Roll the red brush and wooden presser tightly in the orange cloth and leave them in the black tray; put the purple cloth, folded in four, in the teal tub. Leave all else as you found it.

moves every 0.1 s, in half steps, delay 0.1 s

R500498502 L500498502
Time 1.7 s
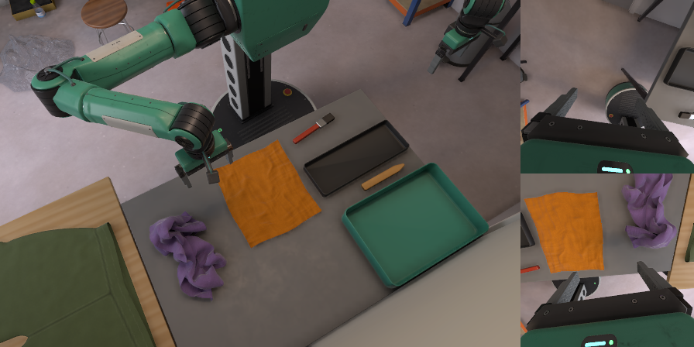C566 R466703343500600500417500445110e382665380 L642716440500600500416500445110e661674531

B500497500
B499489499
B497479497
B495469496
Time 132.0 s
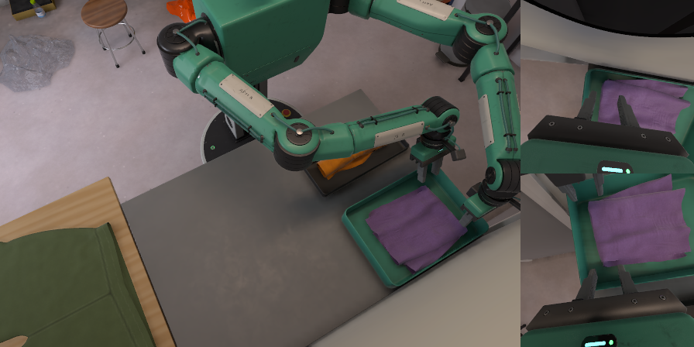C566 R618730354520591464412500453039e517676347 L639731321508599486412500453040e640667423

R403452506 L462436561
R385462505e419478437 L459444571
R379462503e414476441 L458444573
R379462503e415480448 L457444574
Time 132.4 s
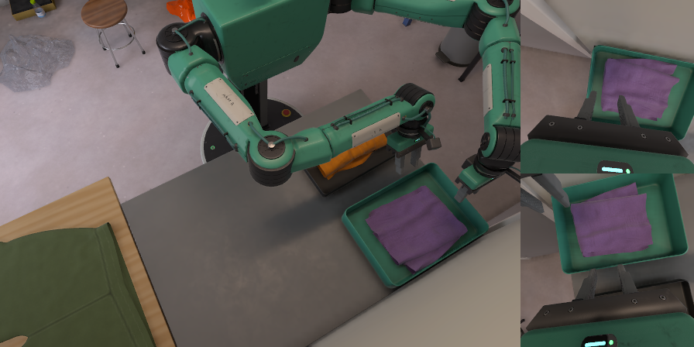C566 R598721354520591464412501453039e504671337 L632719334508599486412500453040e645662433

R383464503e417484456 L459446571
R402472503e427484467 L466458559
R428480503 L474470543
R462490500 L486482522
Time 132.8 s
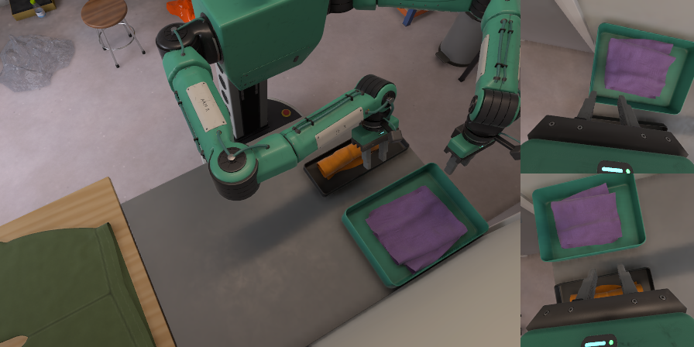C566 R575714355520591464412501452039e486667327 L624709348508599486412500453040e649657445

R487498502
R497500501
hold
hold
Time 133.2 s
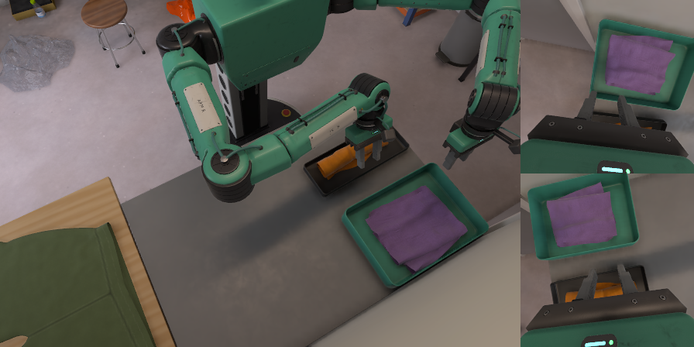C566 R573714355519591464412500453039e483666326 L624707350508599486412500453040e650656446

hold
R495498501 L496498500
L494496499
R496498500
hold
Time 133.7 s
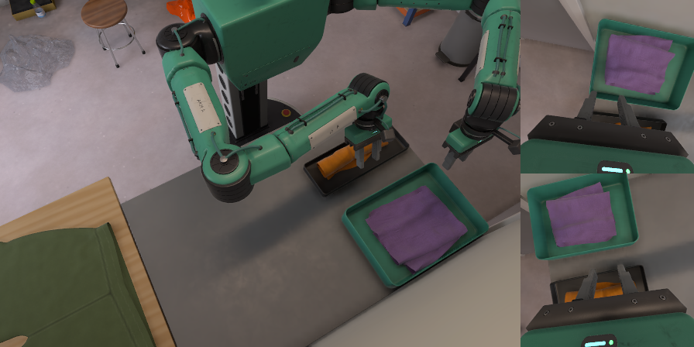C566 R572714355519591464412500453039e482666326 L623707350508599486412500453040e649656446

L496498502
hold
L497498501
hold
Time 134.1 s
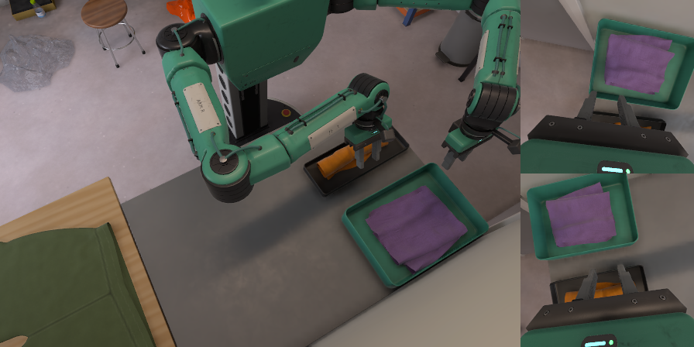C566 R572714355519591464412500453039e482666326 L623707350508599486412500453040e649656446

hold
hold
hold
hold
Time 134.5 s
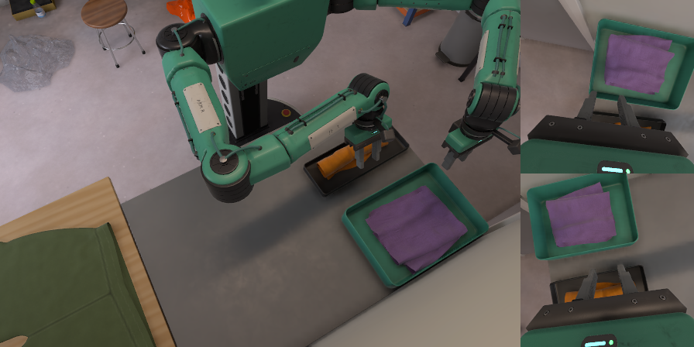C566 R572714355519591464412500453039e482666326 L623707350508599486412500453040e649656446

hold
hold
hold
hold
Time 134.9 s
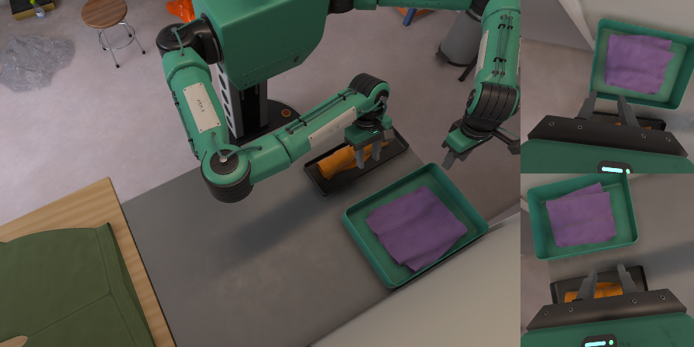C566 R572714355519591464412500453039e482666326 L623707350508599486412500453040e649656446

done
